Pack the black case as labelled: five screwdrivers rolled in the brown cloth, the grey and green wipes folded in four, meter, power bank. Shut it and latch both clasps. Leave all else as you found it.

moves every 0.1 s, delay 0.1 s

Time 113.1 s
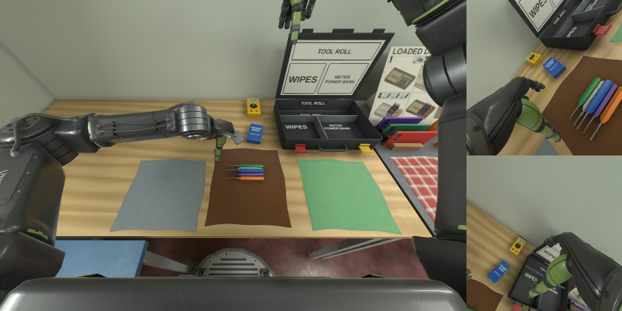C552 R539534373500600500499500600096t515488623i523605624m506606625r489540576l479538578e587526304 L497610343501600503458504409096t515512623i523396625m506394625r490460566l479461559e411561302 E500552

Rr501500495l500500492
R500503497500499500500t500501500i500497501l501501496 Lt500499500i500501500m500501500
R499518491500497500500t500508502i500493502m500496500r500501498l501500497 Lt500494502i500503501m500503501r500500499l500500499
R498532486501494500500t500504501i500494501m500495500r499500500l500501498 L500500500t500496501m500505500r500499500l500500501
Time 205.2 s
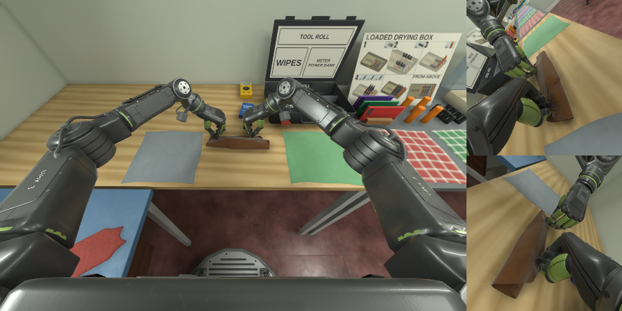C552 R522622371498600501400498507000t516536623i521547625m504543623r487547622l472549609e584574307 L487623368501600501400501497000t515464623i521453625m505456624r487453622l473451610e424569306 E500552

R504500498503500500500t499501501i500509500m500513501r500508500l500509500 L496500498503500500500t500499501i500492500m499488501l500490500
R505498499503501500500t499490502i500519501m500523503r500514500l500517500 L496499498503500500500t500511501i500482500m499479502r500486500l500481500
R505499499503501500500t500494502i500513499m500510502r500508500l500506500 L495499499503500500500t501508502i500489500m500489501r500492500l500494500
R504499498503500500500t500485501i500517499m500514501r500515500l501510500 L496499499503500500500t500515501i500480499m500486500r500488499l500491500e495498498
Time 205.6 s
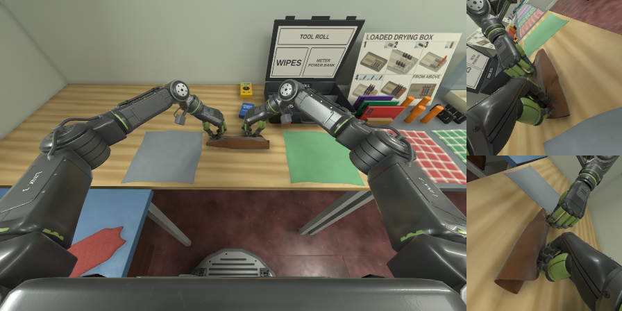C552 R524622371499600506400498508012t515534624i521560626m504561625r487558621l472562610e587574306 L486623368501600506400501497012t515466624i521440625m504439625r487442622l472436610e421569305 E500552

R505499498502500500500t500496500i500504500m500503500r500506500l501504500 L496499499t500505500i500488499m500496500r500493500e495497497
R504499498502500500500t500490500i500508501m500509500r500511500l500510500 L496499498502500500500t500509500i499483499m500491500r500489500l501490500
R503500499503500500500l500509500 L497499498503500500500i499488499r500492500l500492500
R502499499503500499500i500504500 L498499498503500500500r500494500
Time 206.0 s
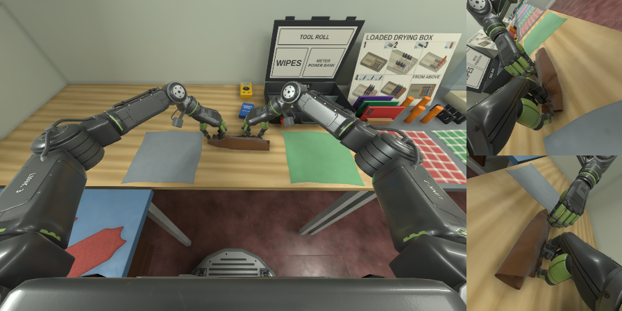C552 R525622370499600509400498507031t515524625i521570626m504570626r487570621l472571610e590574304 L484623367501600509400501497035t515476625i521423624m504430625r487430622l472428610e418569304 E500552

R501499498502500499500 L499499499503500500500i500496500
R500499498501500500500 Li501500501
R500499499 Li501503502
Li501504502
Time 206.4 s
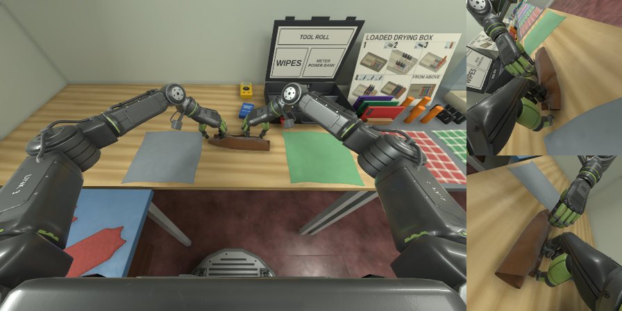C552 R526622370499599512400498507037t515521625i521573626m504573626r487573621l472576610e592575303 L484623368501599513400501497042t515479625i521419624m504427625r487426622l472425610e416569303 E500552

Li500505501
Li500505501
Li500504500
R500499502 L500499502i500503500
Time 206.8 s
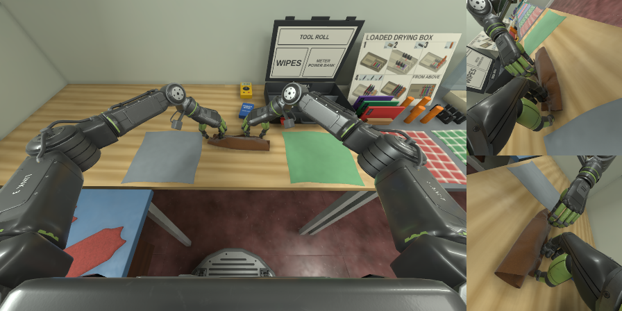C552 R526622370499599512400498507037t515521625i521573626m504573626r487573621l472576610e592575303 L484623368501599512400501497039t515480625i521424626m504427625r487426622l472425610e416569303 E500552

R500499505 L500499505
R500499506 L500499506
R501499507 L500499507
R501498507 L500499507
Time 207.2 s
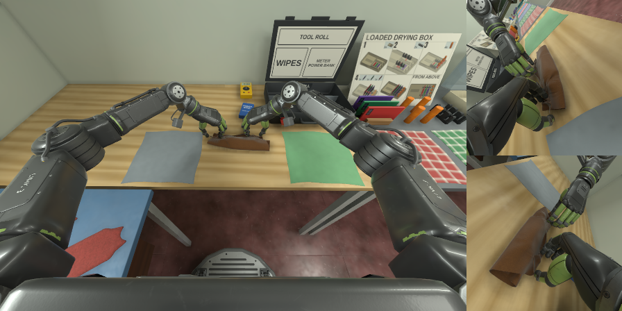C552 R526622373499599512400498507037t515521625i521573626m504573626r487573621l472576610e590575304 L484623370501599512400501497038t515480625i521426626m504427625r487426622l472425610e418569304 E500552

R500498507 L500498507
R500499507 L499498507
R500499506 L500499506
R500499506 L500500506
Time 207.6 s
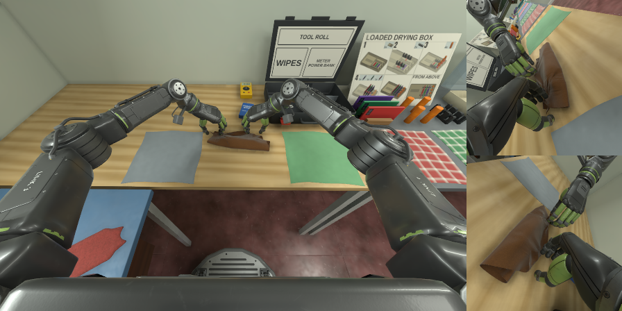C552 R526622377499599512400498507037t515521625i521573626m504573626r487573621l472576610e586574306 L483623374501599512400501497038t515480625i521427626m504427625r487426622l472425610e421569305 E500552

R501499506 L500499506
hold
hold
hold
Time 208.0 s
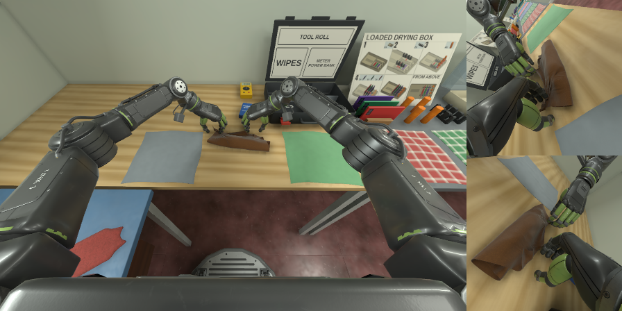C552 R526622379499599512400498507037t515521625i521573626m504573626r487573621l472576610e583573307 L484623376501599512400501497038t515480625i521427626m504427625r487426622l472425610e424569306 E500552

R500494499 L499494499
R500489499 L499489499
R501483498 L499482498
R502479497t500497500i500503500m500503500r500503500l500503500 L498479497t500501500i500499500m500499500r500499500l501499500
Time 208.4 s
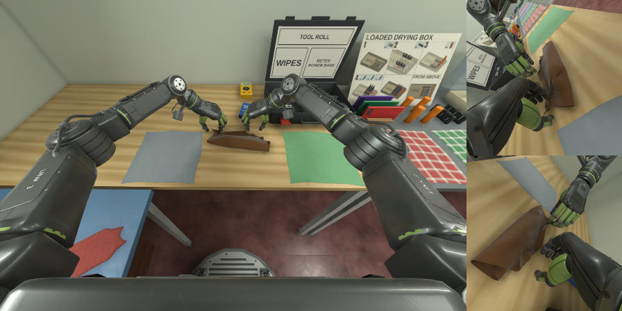C552 R526619379499599512400498507037t515521625i521573626m504573626r487573621l472576610e584572307 L483621376501599512400501497038t515480625i521427626m504427625r487426622l472425610e424568306 E500552

R505478493500504500500 L494479495499498500500
R508482489498509501500t500496500i500504500m500504500r500504500l500504500 L490482492498496500500t500502500i500498500m500498500r500498500l500498500e488489498
R512485486497512501500t501495500i500504500m500504500r500505500l500504500 L486485490497495500500
R514486484497514501500i500504500m500504500l500504500 L485487488497494500500t500503500i500498500m500498500r500498500l500497500
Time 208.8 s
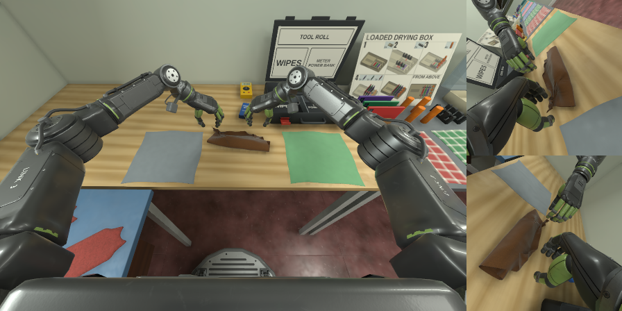C552 R529611375500599510401498516044t514517625i521576626m504576626r487577621l472579610e590570306 L480612374500599511400501493041t515481625i521425626m504425625r487425622l472423610e419564306 E500552

R514487484497514500500t500494500i500506500m500506500r500506500l500505500e526494487 L483487488497494500500r500498500
R514487483497514501500e524490489 L483486488496494500500t500503500i500498500m500498500r500497500l500497499
R514486483497514501500t500494500i500506500m500506500r500506500l501503500e523492487 L483487488496494499500m500498500r500498500
R514487483496514501500l500504500 L483488488497495499500t500502500i500498500m500497500r500498500l500498500
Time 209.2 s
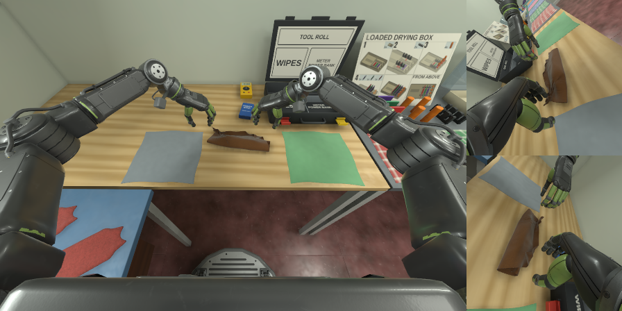C552 R535606368500600506407498537056t515511625i521583626m504583626r487583621l472585610e602567300 L473607369500600505401501483045t515484625i521423626m504423625r487422622l472420609e411561302 E500552

R513488484497513501500t500494500i500506500m500506500r500506500l501504500 L484488489497495500500m500498500
R512489486497512500500t500495500i500505500l500503499 L486489490497495500500i500498500r500499500l500499500
R510491489498509500500t500496500m500504500r500504500l500504499 L489492492498496500500r500499500
R506493493498506500500 L492494494498498500500
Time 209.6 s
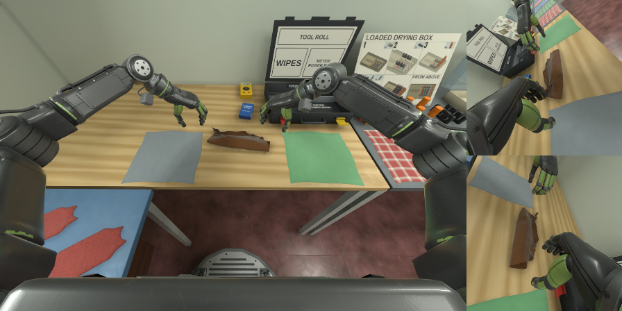C552 R541601362500600501416500554069t515505625i521589626m504589626r487589621l473587610e611564294 L466602364500600501403501476049t515485625i521421626m504421625r487421621l472419609e404559297 E500552

R503496496 L496496497499499500500
hold
R500500499500500500500
R500499499
R499499498500501500500
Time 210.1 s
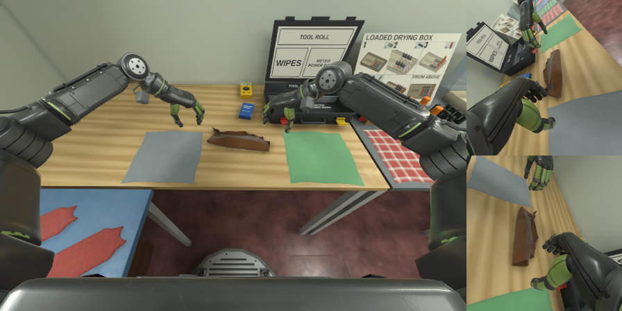C552 R542600361500600500418500558071t515504625i521590626m504590626r487591621l473591609e613564293 L464602363500600500403500474049t515485625i521421626m504421625r487420621l472418609e402558296 E500552

R493500499500507500500
R486502500501513500500t500499500i500501500
R483502499501515500500
R483502499501515500500
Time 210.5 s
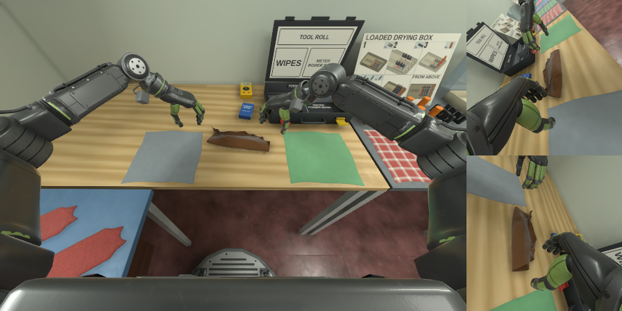C552 R538601361500600501427500568072t515503625i521590626m504590626r487591621l473591609e612564294 L465601363500600500403500474049t515485625i521421626m504421625r487420621l472418609e402558296 E500552

R484502499501516500500
R484502499500516501500
R484503499500516501500
R483503499500516500500e487499510
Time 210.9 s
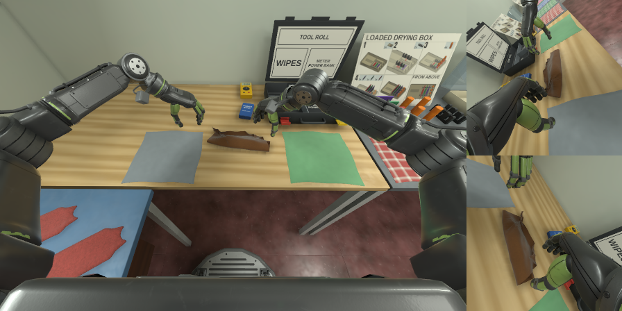C552 R531602361499600501445499583072t515503625i521591626m504590626r487591621l473591609e608564296 L465602363500600500403500474049t515485625i521421626m504421625r487420621l472418609e402558296 E500552

R483502499501515500500
R484502499501515500500m500501500r500501500l500502499
R484503499500516500500
R484503499500516500500
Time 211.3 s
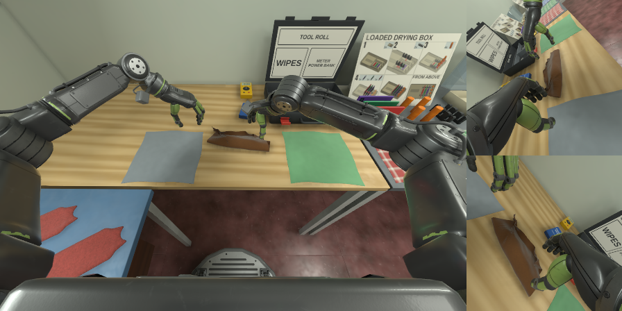C552 R524604361500600502466498594073t515503625i521591626m504590626r487591621l473591609e602564301 L465601363500600500403500474049t515485625i521421626m504421625r487420621l472418609e402558296 E500552

R484503499500516500500
R484503499500516500500t500499500i500501500
R485504499501515500500
R487506499501515500500
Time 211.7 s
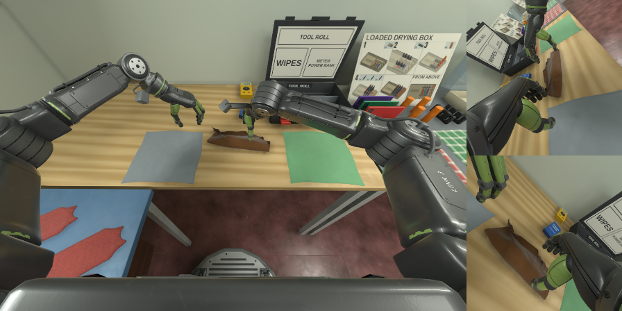C552 R517606361500600502490498600073t515502625i521591626m504591626r487592621l473590609e592566306 L465601363500600500403500474049t515485625i521421626m504421625r487420621l472418609e402558296 E500552

R487515499500515500500
R487524499500514500500e475510506
R491527499500508500500
R497525499500503500500
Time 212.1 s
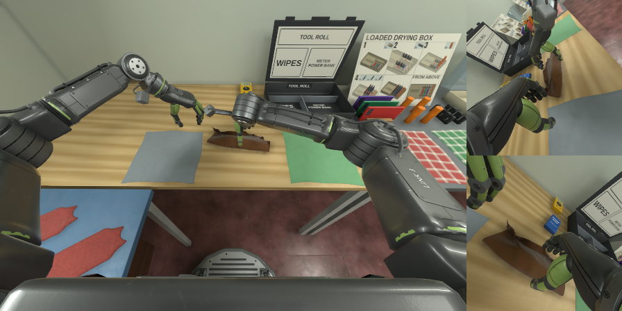C552 R511614361500600502511498599074t515502625i521591626m504591626r487592621l473590609e582569309 L465602363500600500403500474049t515485625i521421626m504421625r487420621l472418609e402558296 E500552

R500520499
R501513499
R501506499
L501499499
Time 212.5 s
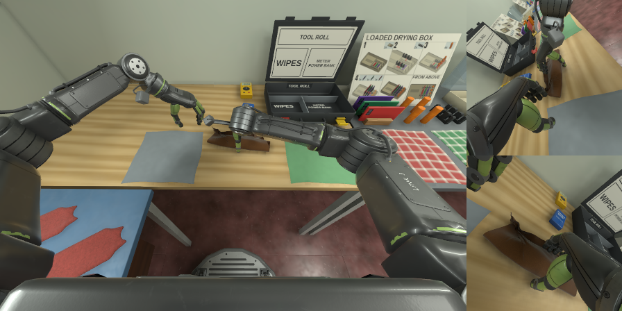C552 R510622361500600502513498599074t515502625i521591626m504591626r487592621l473590609e580574308 L465602363500600500403500474049t515485625i521421626m504421625r487420621l472418609e402558296 E500552

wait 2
Rt500501500m500500499r501495500l499499500
R500500499t500506500i500497500m500498499
Rt500503500i500496500m500495500r500495500l499497500
Rt500503500m500495500r500495500l499500499
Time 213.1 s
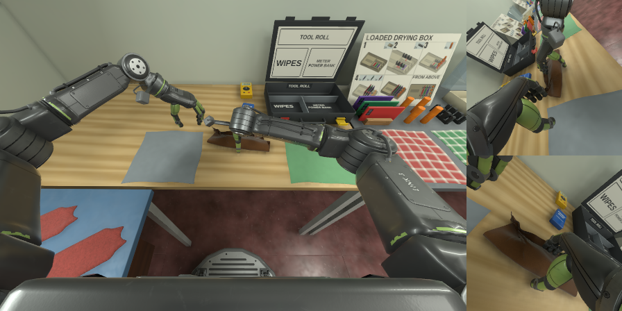C552 R510622361500600502512498599072t515503625i521591626m504590625r488588621l473586610e580574308 L465602363500600500403500474049t515485625i521421626m504421625r487420621l472418609e402558296 E500552

Rt500503500i500496500m500495500r500495500l499501499
Ri500496500m500495500r500495500l499503498
Rt500503500i500496500m500495500r500495500l499503498
Rt500503500i500496500m500495500r500495500l499505498
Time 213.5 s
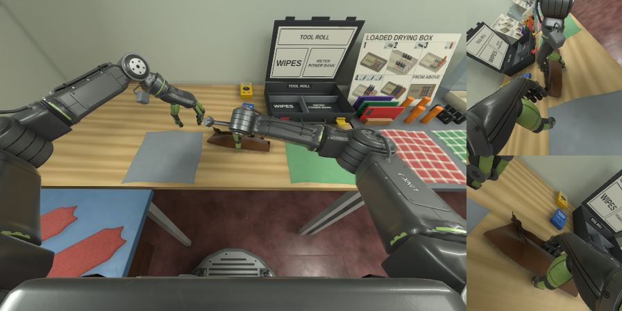C552 R510623361500600502512498599062t515508625i521586626m504584625r488583621l473583611e580575308 L465602363500600500403500474049t515485625i521421626m504421625r487420621l472418609e402558296 E500552

Rt500503500i500496500m500495500r500495500l499508498
Rt500504500i500495500m500495500r500495500
Ri500495500m500495500r500495500
Ri500495500m500495500r500495500
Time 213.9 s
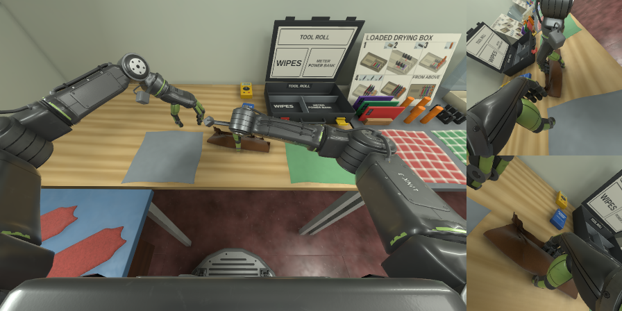C552 R510623361500600502512498599056t515509625i521581626m504580626r488577622l472588610e580575308 L465602363500600500403500474049t515485625i521421626m504421625r487420621l472418609e402558296 E500552

Rt500500499i500495500m500494500r500495500
Rt500499500i500494500m500494500r500495500
Ri500494500m500494500r500495500
Ri500494499m500494499r500495500
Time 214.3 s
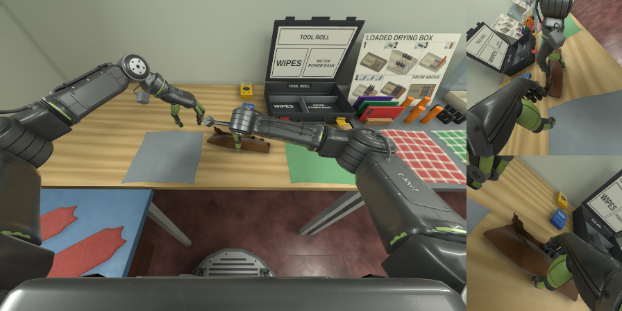C552 R510623361500600502512498599054t515506624i521576626m504575626r487573622l472590609e580575308 L465602363500600500403500474049t515485625i521421626m504421625r487420621l472418609e402558296 E500552

Rt500502500i500493499m500493499r500494500
R501499499t500501500r500494500
Ri500495500m500494500r500494499
Ri500495500m500494500r500493499
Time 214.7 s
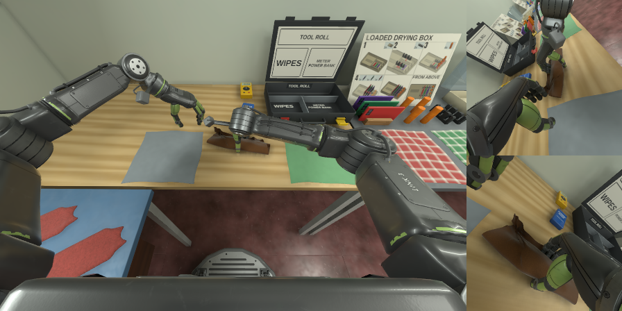C552 R510623361500600502512498599054t516502624i521572625m504570626r487568622l472590609e580575308 L465602363500600500403500474049t515485625i521421626m504421625r487420621l472418609e402558296 E500552

Rt499503500i500495500m500494499
Ri500495500m500493499r500494500
R501499499i500495500m500494500r500495500
Ri500495500m500495500r500495500
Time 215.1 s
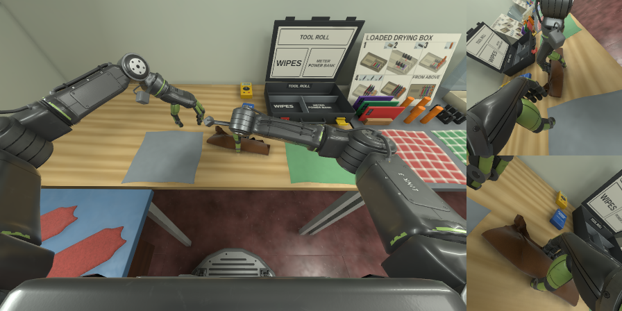C552 R510622361500600502512498599047t515503624i521566625m504563625r487561622l472590609e580575308 L465602363500600500403500474049t515485625i521421626m504421625r487420621l472418609e402558296 E500552

Ri500494500m500495500r500494500
Ri500494500m500494500r500494500
Ri500494500m500495500r500494500
Ri500494500m500494500r500494499
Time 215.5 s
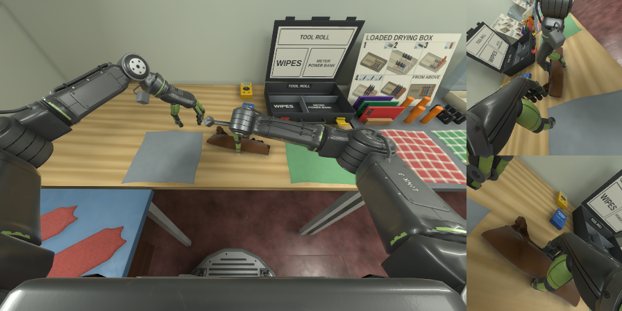C552 R510622361500600502512498599041t515503624i521560626m504557626r487555622l472590609e580575308 L465602363500600500403500474049t515485625i521421626m504421625r487420621l472418609e402558296 E500552

Ri500493499m500493499r500493499
Ri500492499m500493499
Ri500492499m501492499
Ri499492498m501498498
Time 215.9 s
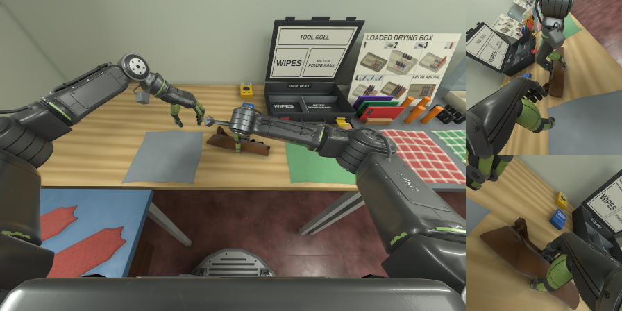C552 R510622361500600502512498599039t516500624i522556626m503553627r487550622l472590609e580574308 L465602363500600500403500474049t515485625i521421626m504421625r487420621l472418609e402558296 E500552

Rt499507500i499494498m501496498
Rt499514501i499492497m500495497
Rt500521500i499489496m500493497
Rt500524500i499488495l501499500
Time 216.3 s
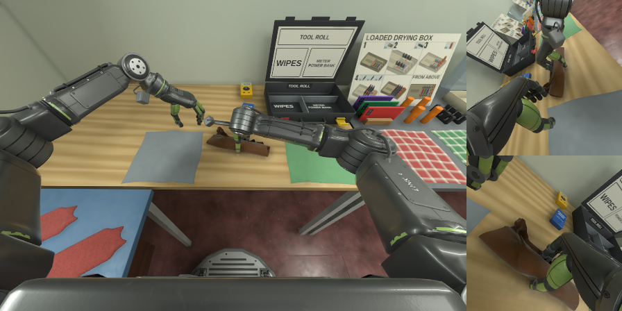C552 R510622361500600502512498599038t516499624i521554626m504552626r487549622l472590609e580574308 L465602363500600500403500474049t515485625i521421626m504421625r487420621l472418609e402558296 E500552

Rm501493497
hold
Rl500499500
Rl500498500
hold
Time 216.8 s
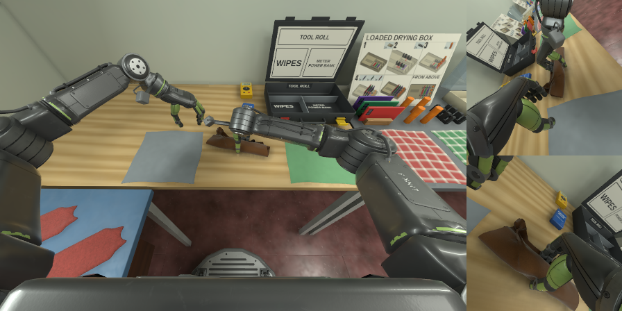C552 R510622361500600502512498599037t516499624i522553626m504551626r487549622l472587609e580574308 L465602363500600500403500474049t515485625i521421626m504421625r487420621l472418609e402558296 E500552

Rl500499500
Rl500499500
Rl500498500
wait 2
Rl500499500
hold
Rl500499500
Rl500499500
Rl500499500
Rl500499500
Rl500499500
Rl500499500
Rl500499500
Rl500499500
Rl500499500
Rl500499500
Rl500499500
Rl500499500
Rl500499500
R501498499l500498500
hold
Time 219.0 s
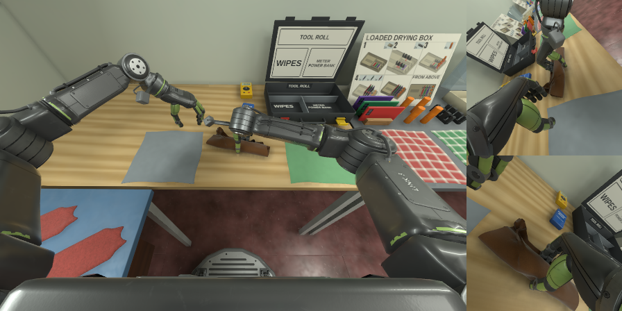C552 R510622361500600502512498599037t516499624i522553626m504551626r487549622l472580609e580574308 L465602363500600500403500474049t515485625i521421626m504421625r487420621l472418609e402558296 E500552

R501496499
R501495499l501498500
R501494499
R500494499
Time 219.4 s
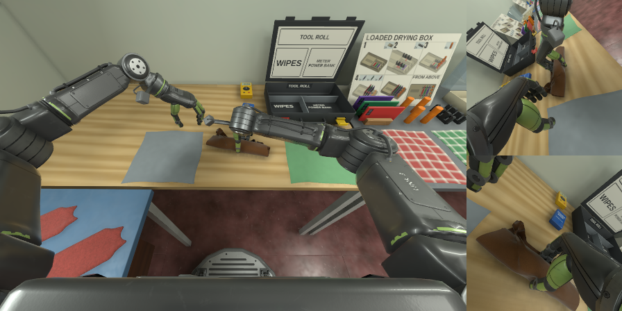C552 R510621361500600502512498599037t516500624i522552626m504551626r487549622l472578609e580574308 L465602363500600500403500474049t515485625i521421626m504421625r487420621l472418609e402558296 E500552

R500493500l500499500
R501492500
R501492499l500499500
R501492499
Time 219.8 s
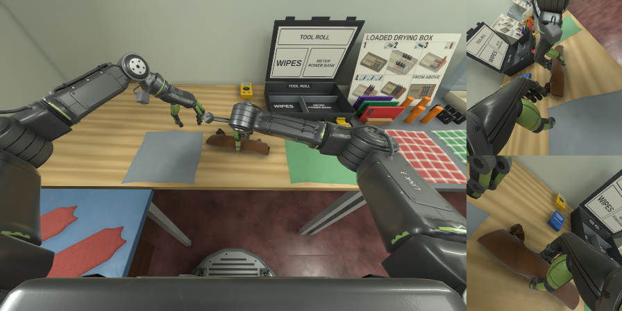C552 R510619361500600502512498599037t516500624i522552626m504551626r487549622l473577609e580573308 L465602363500600500403500474049t515485625i521421626m504421625r487420621l472418609e402558296 E500552

Rl500499500
hold
Rl500499500
Rl500499500
hold
Rl500499500
Rl500499500
hold
Rl500499500
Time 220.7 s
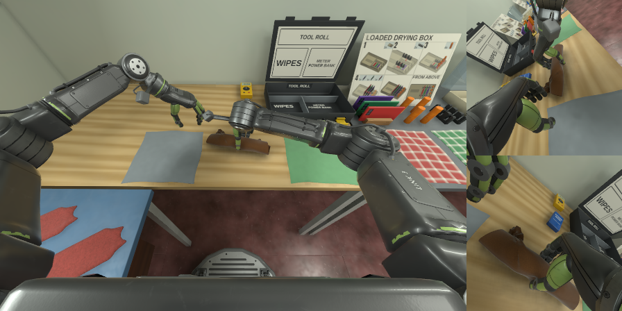C552 R510618361500600502512498599037t516500624i522552626m504551626r487549622l472574609e580572308 L465602363500600500403500474049t515485625i521421626m504421625r487420621l472418609e402558296 E500552

hold
Rl500499500
Rl500499500
R501496499
R502491499500499500500l500499500
R502486500501498500500
R502482500501497500500l500499500
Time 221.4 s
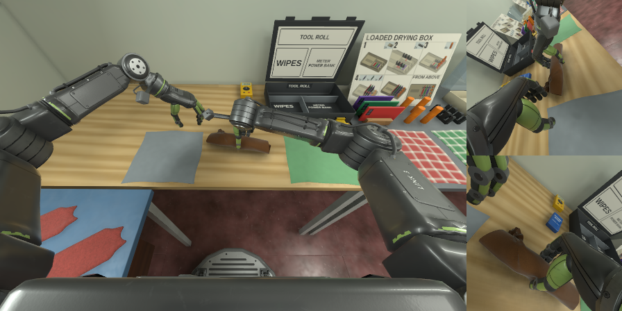C552 R511615361500600502511498599037t516500624i522552626m504551626r487549622l472573609e581572308 L465602363500600500403500474049t515485625i521421626m504421625r487420621l472418609e402558296 E500552

R503479500501497500500e504487502
R503479501501497500500l501499500
R502479501501497500500
R502479501501497500500
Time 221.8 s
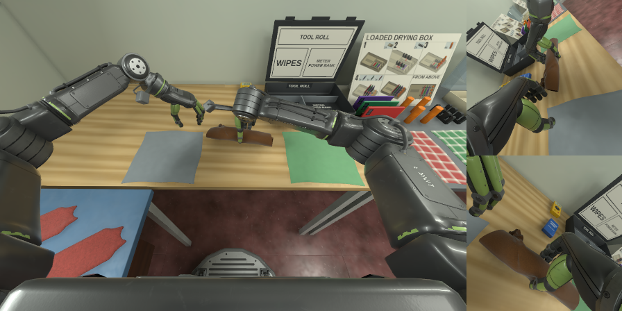C552 R511607362500600504507496600037t516500624i522552626m504551626r487549622l472572609e583567309 L465602363500600500403500474049t515485625i521421626m504421625r487420621l472418609e402558296 E500552

R502478501501497500500l500499500
R503479500501497500500
R503481500500497500500
R502484501500498500500l500499500
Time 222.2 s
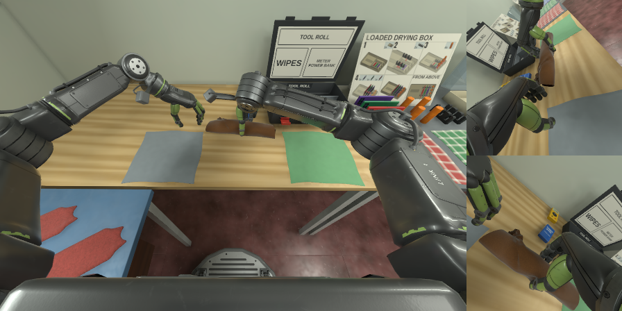C552 R512598362500600505502495600037t516500624i522552626m504551626r487549622l472572609e584563309 L465602363500600500403500474049t515485625i521421626m504421625r487420621l472418609e402558296 E500552

R501490500501499500500
R501495499
Rl500499500
hold
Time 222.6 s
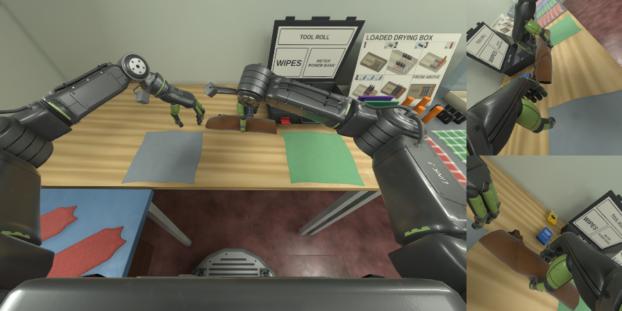C552 R513595363500600506501494600037t516500624i522552626m504551626r487549622l472571609e585561309 L465602363500600500403500474049t515485625i521421626m504421625r487420621l472418609e402558296 E500552

hold
Rl500499500 B501499500
B509496500
L501499499 B520491499
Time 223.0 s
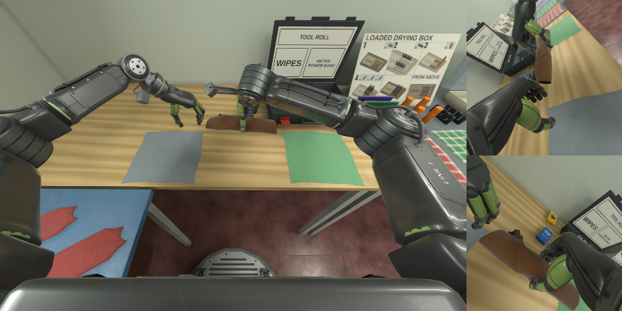C552 R513595363500600506501494600037t516500624i522552626m504551626r487549622l472570609e585561310 L465601363500600500403500474049t515485625i521421626m504421625r487420621l472418609e402558296 E500552

Rl501499500 B532485498
B541481498
B547478498
Rl500499500 B548478498
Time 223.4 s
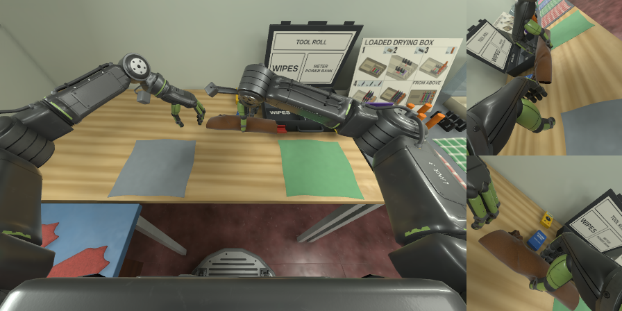C552 R513595363500600506501494600037t517500624i522552626m504551626r487549622l472570609e584561307 L465602364500600500403500474049t515485625i521421626m504421625r487420621l472418609e402558294 E500552

B544479498
R499497496500499500500 B537483498
R499496495 B528487499
B517492499
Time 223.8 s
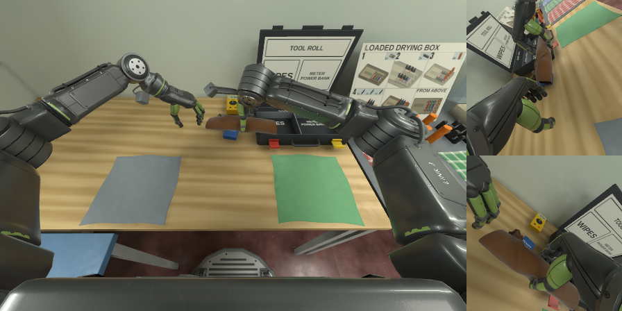C552 R512596362500600505500495600037t517500624i522552626m504551626r487549622l472569609e583561306 L464602362500600500403500474049t515485625i521421626m504421625r487420621l472418609e401558293 E500552

hold
hold
hold
hold
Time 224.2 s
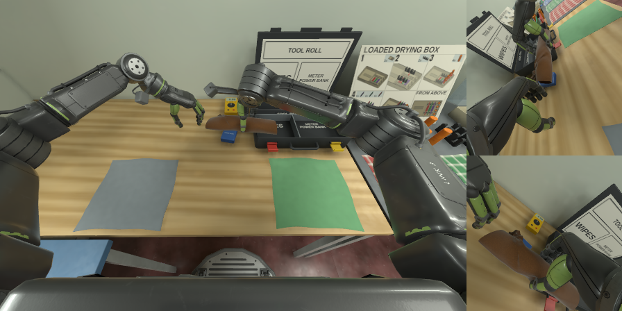C552 R512595362500600506500494600037t517500624i522552626m504551626r487549622l472569609e585561309 L465601363500600500403500474049t515485625i521421626m504421625r487420621l472418609e402558296 E500552

hold
hold
hold
hold
